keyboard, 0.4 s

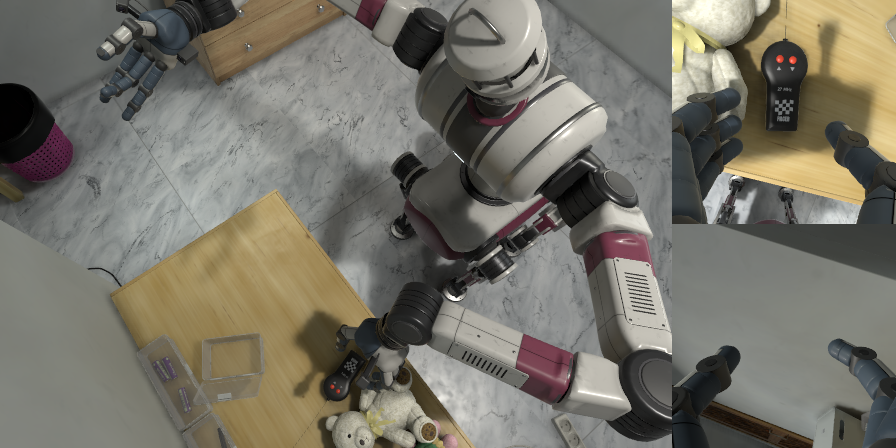R -341 526 468, -51 -21 -83, -40 92 1, 71, tips 0 -45 145, 23 103 129, 0 44 147, -23 103 129. L 42 885 90, -31 93 -20, -78 -14 61, 68, tips 0 43 145, 23 -42 147, 0 -42 147, -23 -42 147. Camera 973, 0 92 39, 100 0 0

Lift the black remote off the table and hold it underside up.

L> a9 f26 s2 i5 l9 x7 thumb 0 -5 0 index 0 5 0 middle 0 5 0 ring 0 5 0
